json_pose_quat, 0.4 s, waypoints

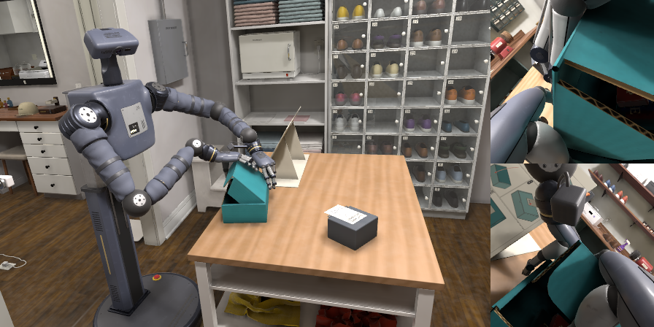R 506 105 955, 39 11 -91, 79 47 39, 96, tips 16 -8 123, 21 105 124, 4 106 125, -13 107 121, -28 104 102. L 580 158 897, 12 -15 -98, -76 62 -19, 96, tips 15 8 123, 24 -106 124, 6 -106 125, -10 -40 66, -22 -39 60. Base. Camera 1027 -1155 1523, -35 87 -36, 94 34 -7
{"right": {"position": [0.506, 0.105, 0.955], "rotation": [0.144, 0.495, 0.844, 0.149], "gripper": 0.096, "thumb": [0.016, -0.008, 0.123], "index": [0.021, 0.105, 0.124], "middle": [0.004, 0.106, 0.125], "ring": [-0.013, 0.107, 0.121], "little": [-0.028, 0.104, 0.102]}, "left": {"position": [0.580, 0.158, 0.897], "rotation": [0.024, -0.424, 0.900, -0.096], "gripper": 0.096, "thumb": [0.015, 0.008, 0.123], "index": [0.024, -0.106, 0.124], "middle": [0.006, -0.106, 0.125], "ring": [-0.010, -0.040, 0.066], "little": [-0.022, -0.039, 0.060]}, "base": [0.000, 0.000, 0.000]}

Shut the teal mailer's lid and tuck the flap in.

{"right": {"position": [0.507, 0.104, 0.951], "rotation": [0.143, 0.495, 0.845, 0.143], "gripper": 0.084, "thumb": [0.013, -0.007, 0.123], "index": [0.021, 0.099, 0.127], "ring": [-0.013, 0.106, 0.121], "little": [-0.028, 0.104, 0.103]}, "left": {"position": [0.579, 0.158, 0.895], "rotation": [0.023, -0.421, 0.902, -0.094], "index": [0.026, -0.109, 0.122], "little": [-0.021, -0.039, 0.060]}}
